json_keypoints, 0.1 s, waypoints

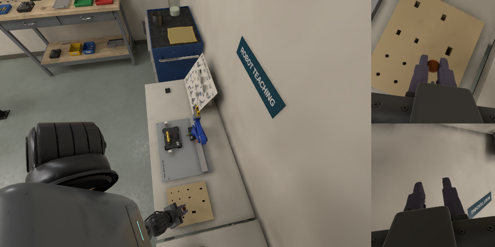R 265 -214 982, 83 42 -37, -45 89 0, 30. L 172 43 853, 57 -3 -82, -5 -100 0, 18. Base. Head 61 61. Camera 191 57 1781, 23 42 -88, 88 -48 0
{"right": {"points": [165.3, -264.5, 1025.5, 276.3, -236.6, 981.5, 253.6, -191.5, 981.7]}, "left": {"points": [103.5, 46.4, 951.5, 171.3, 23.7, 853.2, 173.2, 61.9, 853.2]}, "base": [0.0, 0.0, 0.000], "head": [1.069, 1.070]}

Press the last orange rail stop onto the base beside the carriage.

{"right": {"points": [166.1, -264.3, 1027.0, 276.3, -235.9, 981.3, 253.4, -190.9, 981.9]}, "left": {"points": [63.5, 112.0, 993.7, 131.5, 98.6, 895.1, 132.5, 119.1, 895.2]}, "base": [-0.5, -0.4, 0.000], "head": [1.067, 1.070]}
